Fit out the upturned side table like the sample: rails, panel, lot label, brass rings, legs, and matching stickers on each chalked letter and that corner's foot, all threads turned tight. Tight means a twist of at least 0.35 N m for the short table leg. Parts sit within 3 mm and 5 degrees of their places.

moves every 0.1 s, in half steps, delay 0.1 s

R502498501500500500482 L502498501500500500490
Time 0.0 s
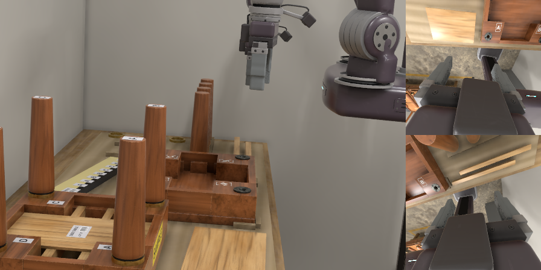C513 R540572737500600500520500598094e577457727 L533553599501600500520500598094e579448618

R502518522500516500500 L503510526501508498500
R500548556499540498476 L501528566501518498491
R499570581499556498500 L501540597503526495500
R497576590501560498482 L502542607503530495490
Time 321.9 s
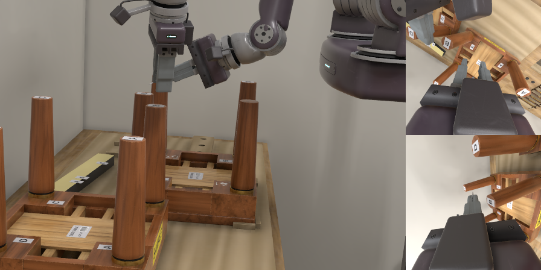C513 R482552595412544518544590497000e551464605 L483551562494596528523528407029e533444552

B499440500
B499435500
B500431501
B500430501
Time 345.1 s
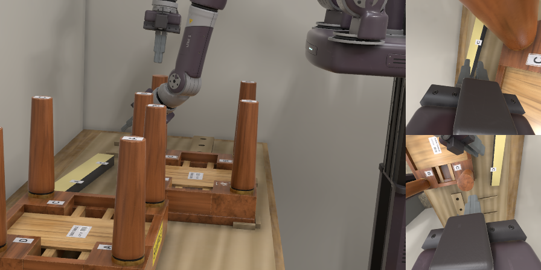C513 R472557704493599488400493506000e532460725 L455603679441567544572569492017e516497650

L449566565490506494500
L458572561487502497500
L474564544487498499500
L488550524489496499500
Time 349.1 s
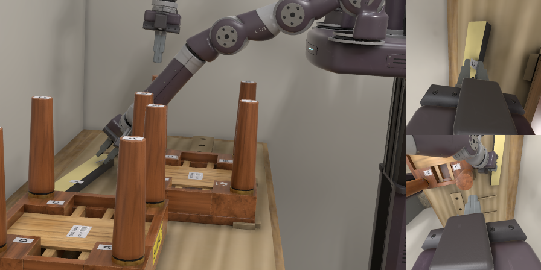C513 R472557704492599488400493506000e532460725 L438624697445574539575564485017e519533663

hold
L504496499500500500482
hold
hold
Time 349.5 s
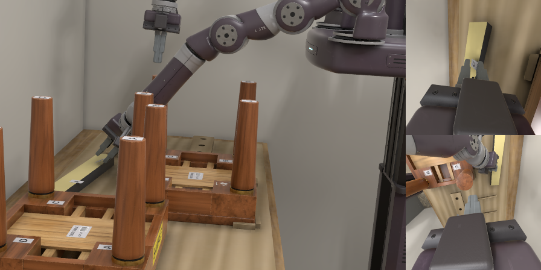C513 R472557704492599488400493506000e532460725 L438624697445574539575564485013e519533663

hold
hold
L506494500
L506488500
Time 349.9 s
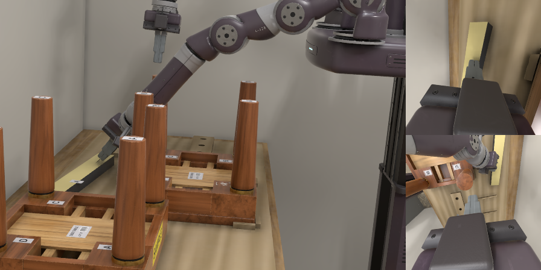C513 R472557704492599488400493506000e532460725 L438624697445574539575564485000e519533663

L506478500
L506466498501500502500
L506434490502502501500
L507402481502504501500
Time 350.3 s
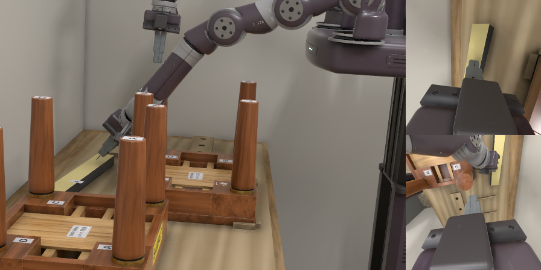C513 R472557704492599488400493506000e532460725 L438620697445574539575564485000e517527664

L511384478502504501500
L518382481503504503500
L524384481503504505500
L529386484503502505500
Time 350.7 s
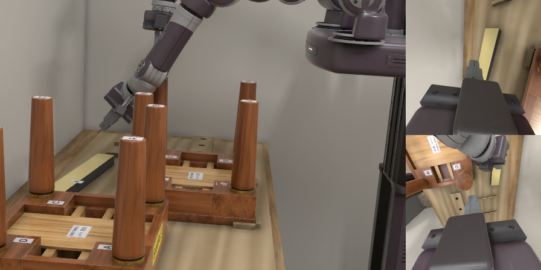C513 R472557704493599488400493506000e532460725 L439599693444572542573566484000e514502661

L538388488504500507500
Re496504501 L547392492503496512500e526390495
L559400497504494514500
L571410504502492516500
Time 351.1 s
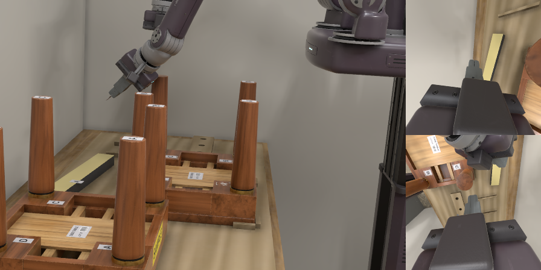C513 R472557704493599488400493506000e532460725 L447576690440567543569571486000e518478659

L584424513503492520500
R503498495 L595442516504490522500
R500498467 L603464520502488522500
R496498439 L600484519500486525500
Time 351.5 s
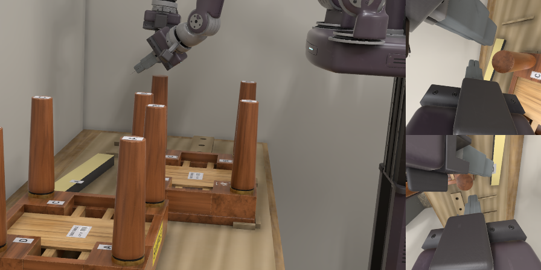C513 R472557704493599488400493506000e532460725 L463560692429557540560580492000e527461663

R498498436 L574500513500488523500
R494498448 L545510513501494518500
R499506473 L517512508501496510500
R498506492499502502500 L502510506
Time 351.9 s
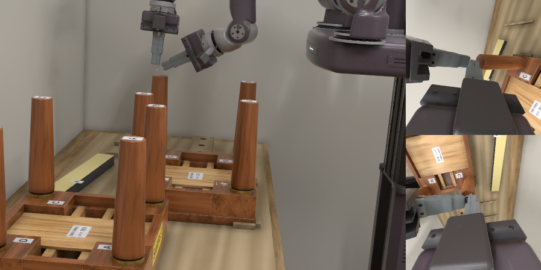C513 R472557693493599489400493505000e531464718 L478559694418546534548588497000e530464673

R502506499 L495506503
R504504501 L497504503
R504502501 L498500501
L500500500
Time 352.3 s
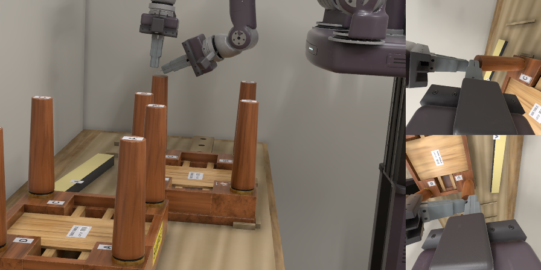C513 R471559691492599489400493506000e531465718 L478561695417544533546589497000e529467674

R502500499
hold
hold
R502498501
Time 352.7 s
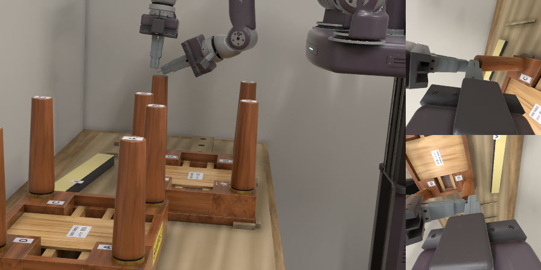C513 R471559691492599488400492506000e531465718 L477562695417544533546589498000e529467674

hold
hold
hold
L500498500
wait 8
R504506499 L502500501
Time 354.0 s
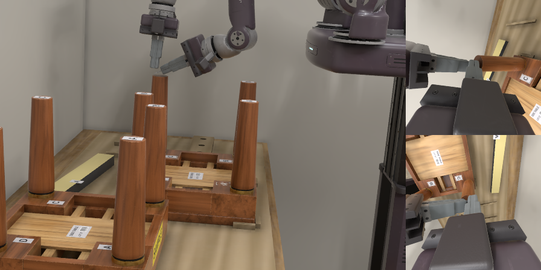C513 R471559691492599488400492506000e531465718 L477562695417544533546589498000e529467674

R504512499500498500500 L503502503500502500500
R504514501 L502504501
R504512501 L502504499
R504512501
